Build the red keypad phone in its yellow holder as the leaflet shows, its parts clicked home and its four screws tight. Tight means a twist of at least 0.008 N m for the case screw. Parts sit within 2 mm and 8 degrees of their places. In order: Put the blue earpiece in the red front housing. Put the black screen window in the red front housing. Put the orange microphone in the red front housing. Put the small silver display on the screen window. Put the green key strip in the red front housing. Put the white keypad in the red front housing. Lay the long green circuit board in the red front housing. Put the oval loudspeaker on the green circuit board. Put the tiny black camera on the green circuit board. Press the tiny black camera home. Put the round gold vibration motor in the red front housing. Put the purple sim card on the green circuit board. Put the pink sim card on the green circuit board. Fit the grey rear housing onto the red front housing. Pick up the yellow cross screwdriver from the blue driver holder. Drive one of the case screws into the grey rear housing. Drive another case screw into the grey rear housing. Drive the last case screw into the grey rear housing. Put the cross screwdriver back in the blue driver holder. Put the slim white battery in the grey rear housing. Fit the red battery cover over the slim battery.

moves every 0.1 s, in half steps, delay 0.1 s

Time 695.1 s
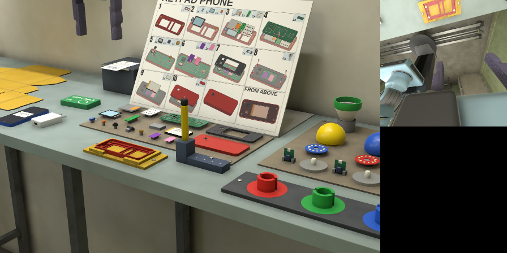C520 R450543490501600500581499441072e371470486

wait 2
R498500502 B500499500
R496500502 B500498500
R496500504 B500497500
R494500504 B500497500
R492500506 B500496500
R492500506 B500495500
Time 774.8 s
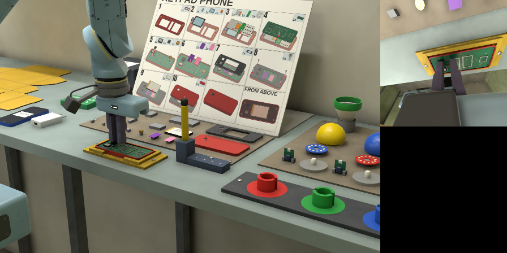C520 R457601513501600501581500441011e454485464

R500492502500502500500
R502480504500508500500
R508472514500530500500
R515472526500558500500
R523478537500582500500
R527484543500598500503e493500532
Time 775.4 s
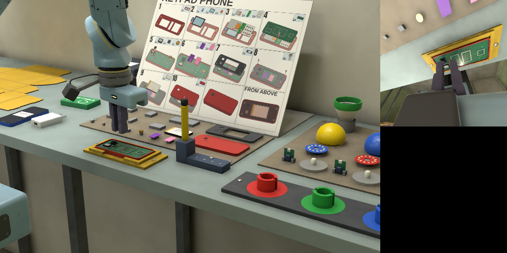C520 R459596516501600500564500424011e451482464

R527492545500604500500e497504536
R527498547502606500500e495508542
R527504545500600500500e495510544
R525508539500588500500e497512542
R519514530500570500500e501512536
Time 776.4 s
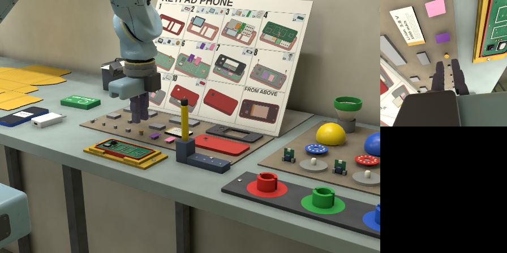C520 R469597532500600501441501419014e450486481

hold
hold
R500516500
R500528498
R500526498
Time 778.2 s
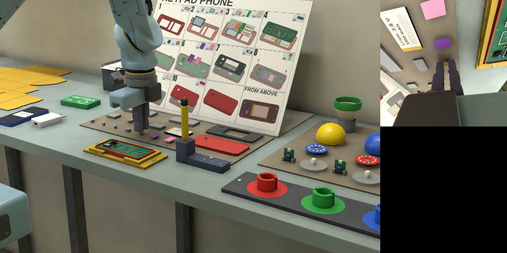C520 R469601532500600501441501419009e451487482

R503476448
R504482424e493472442
R506490408
R506500404
R504508414
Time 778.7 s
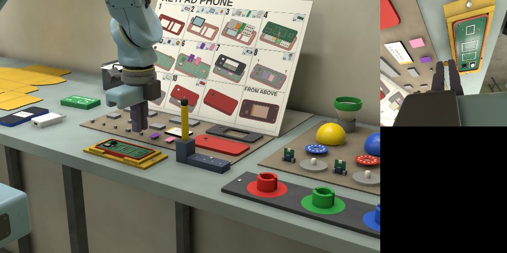C520 R470597514500600501441501419009e448481471

R502514438
R501518458502500500500
R501518480
R500512494
R500508502
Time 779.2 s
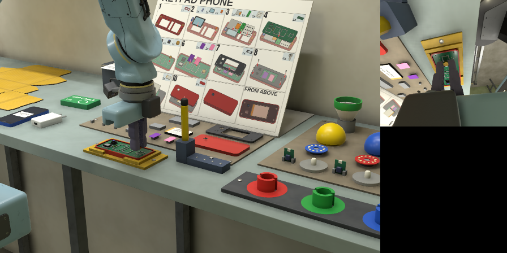C520 R470601501500600502441502419009e449480464

hold
hold
hold
R504500496498500500500
R506502494498500498500
R504504496
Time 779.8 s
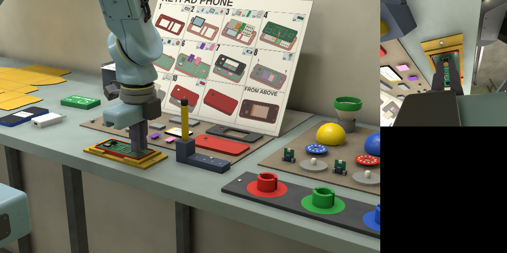C520 R471602501501600501441501419009e449480465

hold
R500502500
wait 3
R500502500
R500504500
hold
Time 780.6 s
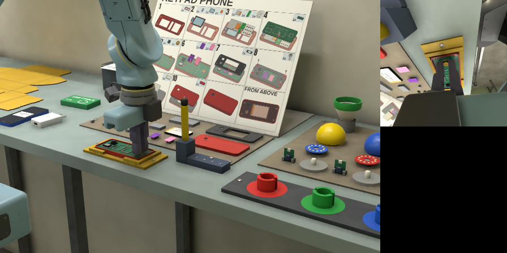C520 R471602501501600501441501419009e449481465

R500502500500500500503
hold
hold
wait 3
R502500500
R502498502
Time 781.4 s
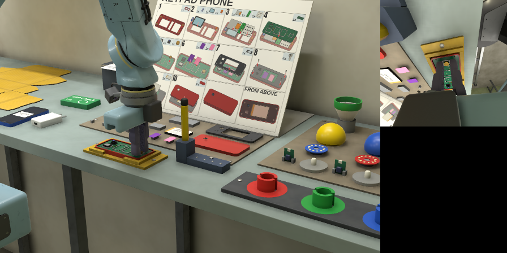C520 R471602501501600501441501419012e449481465

R502490502
R502480504
R505472520
R509468544500498500500e496498500
R514474568
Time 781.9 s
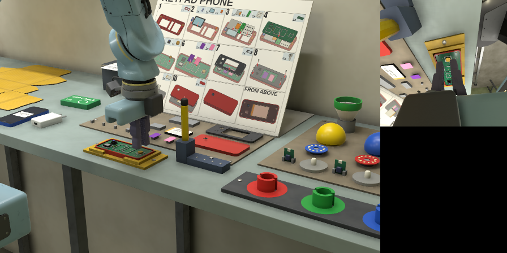C520 R472598504501600501441501419012e448479464

R518484584500498502518
R518496588500496502500
R518504580
R513512558
R509518536
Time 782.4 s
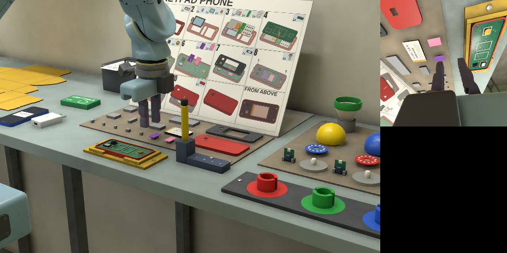C520 R477595523500600500443500418030e451484473

R504516518
R502512506
hold
R500504500500498500500
hold
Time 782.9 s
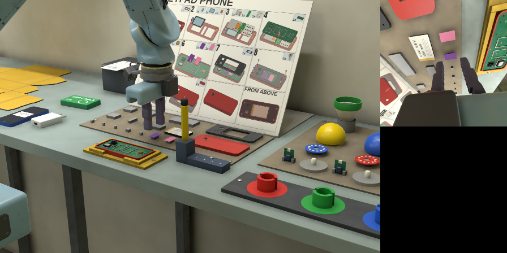C520 R478599528500600501443501418030e454488478

hold
hold
R500514498500504500500e508508500
R500528498500508500500e512516508
R500526500e510514510
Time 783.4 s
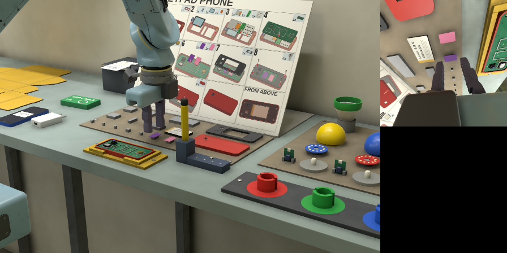C520 R478601528500600501442501418030e454489478

R500514500
R500506498
hold
hold
R500500500500500500494
hold
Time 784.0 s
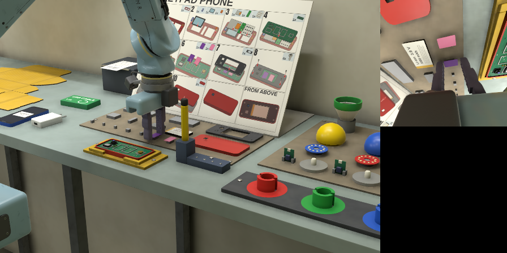C520 R478604528500600501441501419030e456491479

hold
hold
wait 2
R500492500
R498482498
R490472488
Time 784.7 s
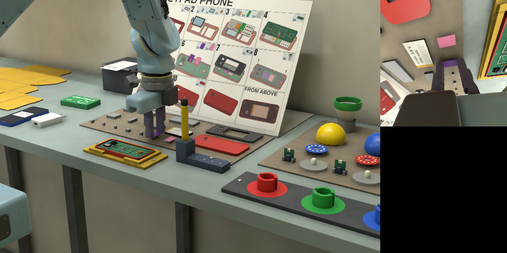C520 R478603528500600501441501419024e456491479

R477470473
R463476455
R451486443
R450496441e471468469
R455504447502498500500
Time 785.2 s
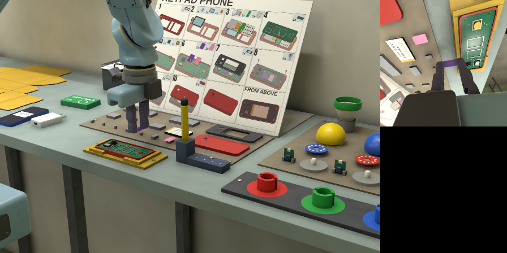C520 R469597518500600501441501419024e448482473

R469514463
R479520477
R492518490
R498512496
R500506500
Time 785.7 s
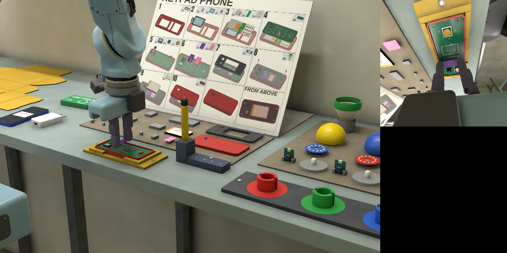C520 R463600510501600502442502419024e446479471

R500504500
hold
hold
hold
R498502498
R494504498500500502500
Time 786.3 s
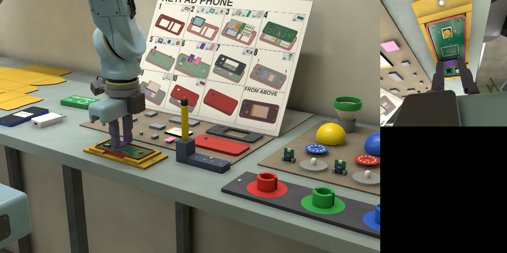C520 R463601510500600502442502419024e446480472

R496504498
R500504498
hold
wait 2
R502498498
R504496496
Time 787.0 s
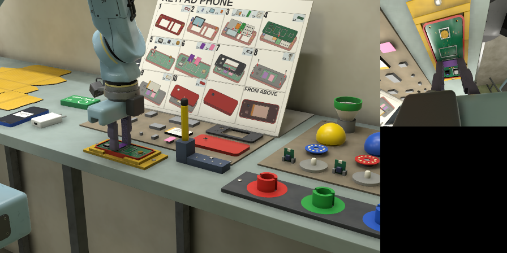C520 R462602510499600502442501419024e447480472

hold
hold
R498500502
R496500504
R496502504
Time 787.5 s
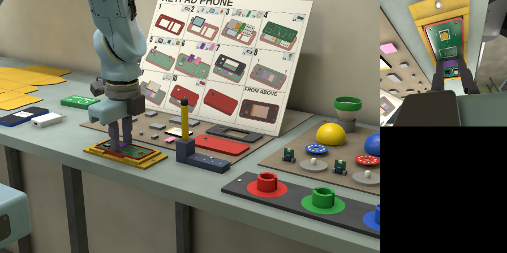C520 R462602509500600502442501419024e446480471

R498504502
R500504500
hold
hold
hold
R500500500500500500503
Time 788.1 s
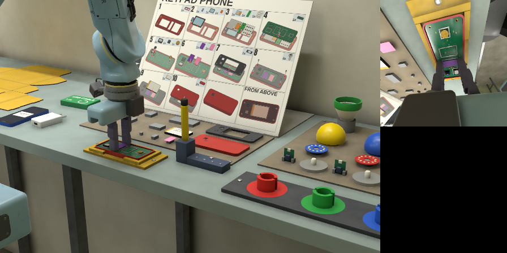C520 R462602510500600502442501419024e447480472

hold
hold
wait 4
R502498502
R502490502
R504480502
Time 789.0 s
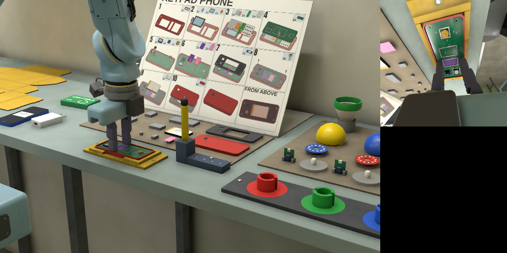C520 R462602510500600502442501419028e447480472

R518472508
R536468519
R559474531
R573484538500500500503e534526499
R577498538e540534507
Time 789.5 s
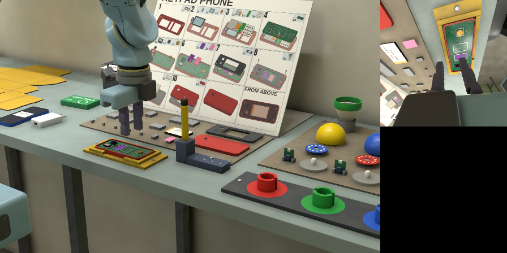C520 R470595514500600502442501419028e447480469

R571506536498502498500e538536513
R549514527e530532515
R532518517500500498500e522524513
R516514508
R506512504
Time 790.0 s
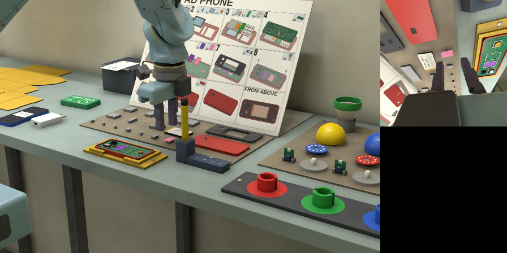C520 R486597522500600501441501419031e457489472

hold
R500502500
hold
hold
hold
R500516498
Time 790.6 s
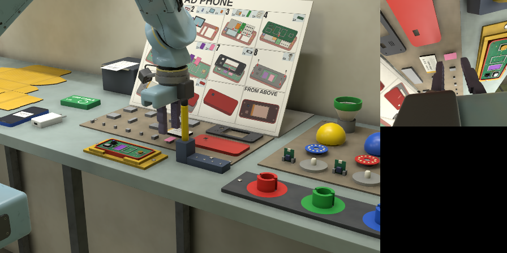C520 R486599522501600501441501419031e457490472

R500528498
R500526500
R500516500
hold
hold
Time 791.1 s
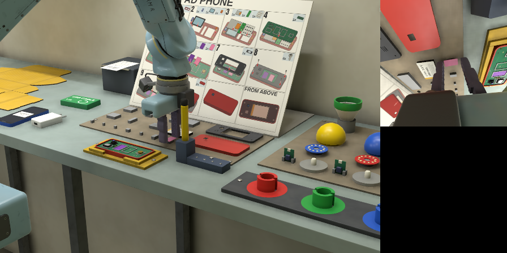C520 R486603522501600501441501419031e459492474

R498500500500500500494
hold
hold
hold
hold
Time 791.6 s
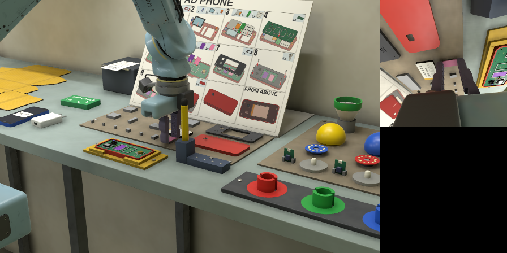C520 R486604522501600501441501419025e459492474

hold
R500492500
R498482498
R486472488
R471470477
R453476463
R441486453
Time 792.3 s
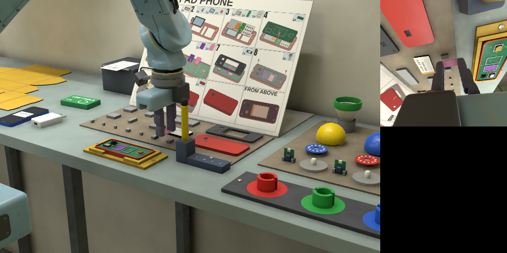C520 R482598518501600501441501419025e453485470

R439496450e469468475
R445506453500500502500
R461516469
R473520481
R488516490
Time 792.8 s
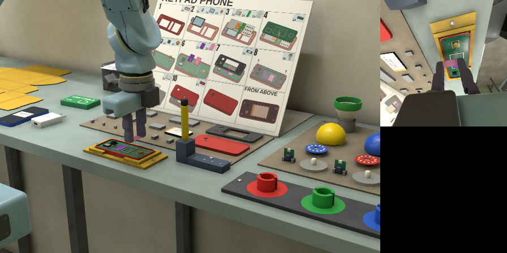C520 R469598508500600501441501419025e448480467

R498510498
R500506500
R500504500
hold
hold
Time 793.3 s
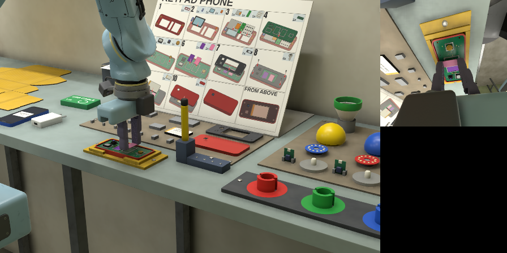C520 R467601507500600501441501419025e448481468

hold
R498502498
R496504496
R498506496
hold
R500502500
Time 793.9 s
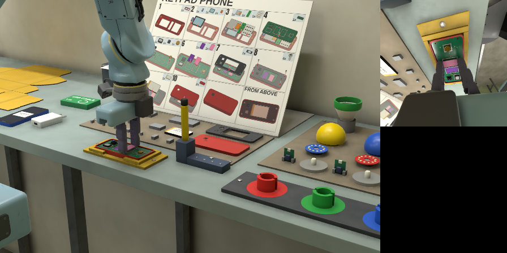C520 R467602506500600501441501419025e449481468

hold
hold
hold
R500500500500500500503
hold
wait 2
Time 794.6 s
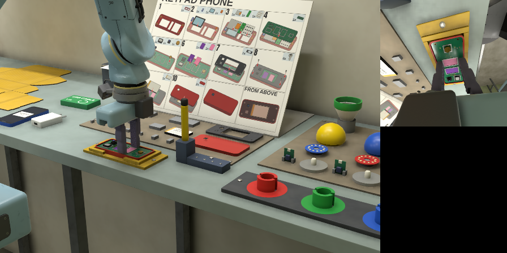C520 R467602506500600501441501419028e449481469

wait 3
R502498502
R502490502
R506482504
R520476515
R541478533
R559482547
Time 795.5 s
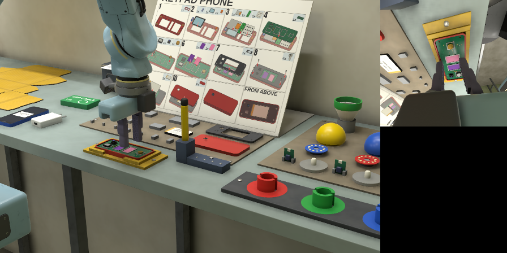C520 R469599508500600501441501419028e448480467

R573486554500500500529e534532511
R577492554e540540513
R583494554e540544519
R583496550e539544523
R587498546e539548523
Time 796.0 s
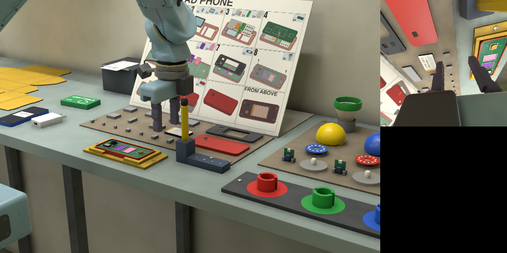C520 R488595521500600501441500419050e457489470

R589502540e539552523
R591504536500498498500e539556525
R585506528e535556523
R575510522
R560512514
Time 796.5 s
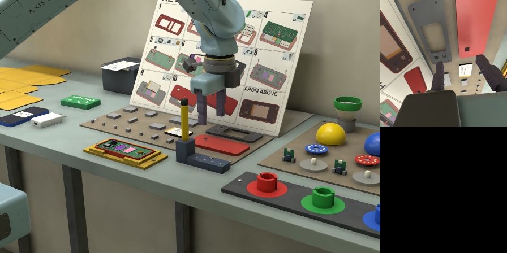C520 R512595532500600500442500419057e467504477

R542514509
R520514503
R506512502
hold
R500502500
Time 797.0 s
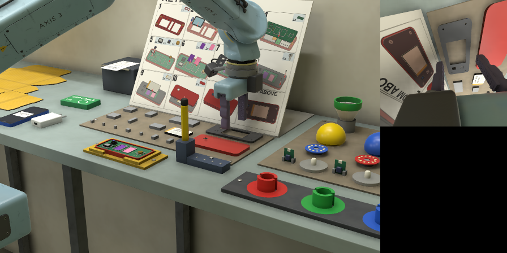C520 R522599534500600500442501419057e471512480

hold
hold
hold
R500516500
R500528498
R500528498
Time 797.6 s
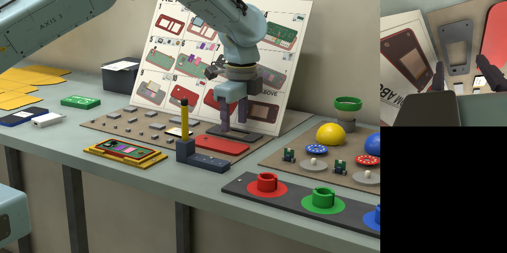C520 R522602534500600500442501419057e472514481

R500514500
R498506500
R500502500
hold
R500500500500500500493
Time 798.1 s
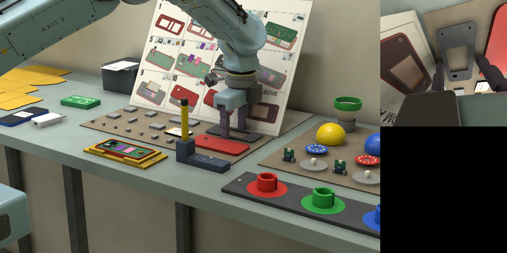C520 R522604533501600501442501419057e473514481

hold
hold
hold
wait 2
R500490500
R498478500
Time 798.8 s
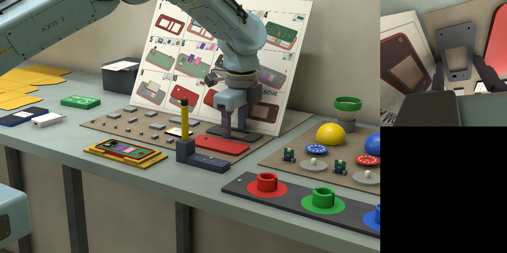C520 R522604533501600501442501419051e473514481

R482468496
R462466491
R438472484
R417482476e467438473
R407488472e463438471
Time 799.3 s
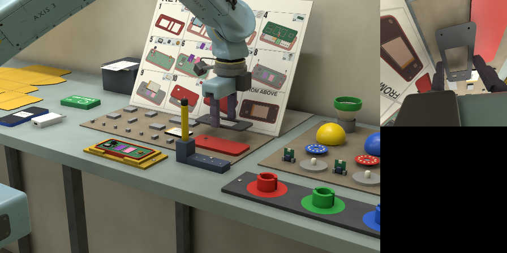C520 R514597532501600501442501419051e468505478

R407490470e461442477
R407494470e460446481
R405496466e458450483
R407498462
R413500460
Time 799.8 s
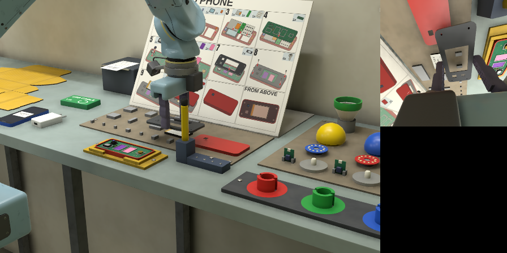C520 R488595524501600501442501419051e457489472

R421504456
R431508456
R451514465
R467516475
R486516488
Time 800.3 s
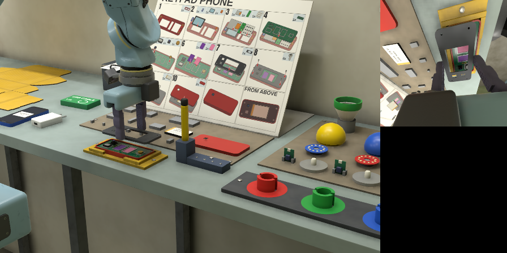C520 R468597513501600501442501419051e447480470

R496512496500502500500e508508500
R502508500
hold
hold
hold
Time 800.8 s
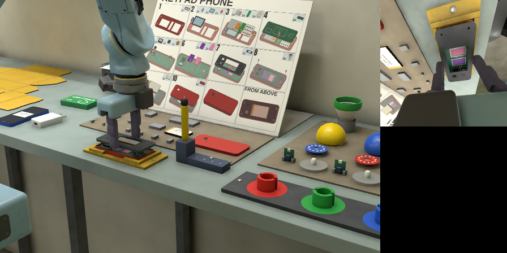C520 R467599512501600501441501419051e448481470

R496504498498500502500
R494508496
R496510496
R500512498
hold
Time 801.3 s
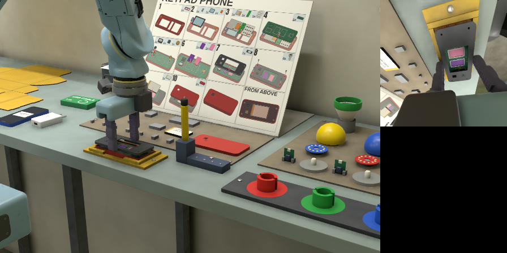C520 R466601511500600500441500419051e448481471

hold
hold
hold
R500494500
R500488500
R502490498
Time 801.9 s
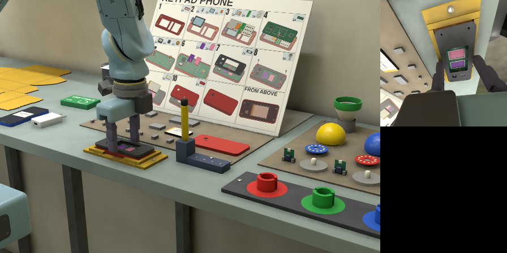C520 R466601511500600500441500419051e448482471

R504496496
R504500496
hold
R498500502
R496502506
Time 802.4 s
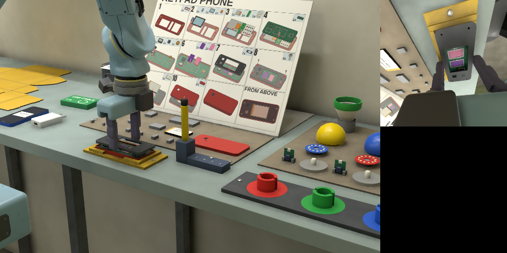C520 R466600510500600500441500419051e448481470

R496508504
R500512500
R500508500
hold
hold
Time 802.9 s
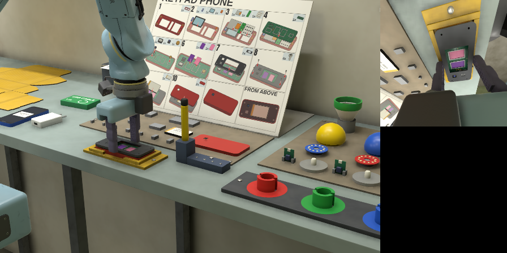C520 R466602511500600500441500419051e449482471

hold
R500500500500500500505
hold
hold
hold
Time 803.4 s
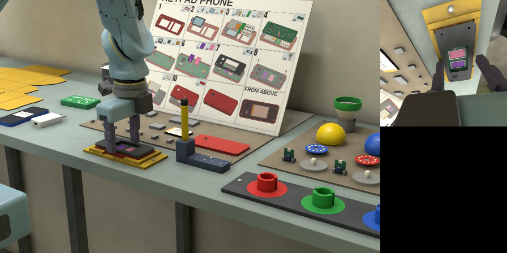C520 R466602511500600500441500419056e449482471

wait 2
R500500502
R502498504
R502490502
R500486498
R494492490
R490500486
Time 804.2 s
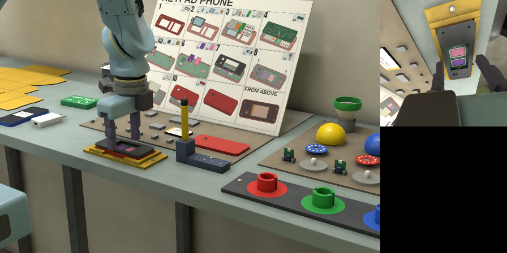C520 R466600511500600500441500419056e448481471

R492502488
hold
R500500500
R500500502500500500477
R500500500
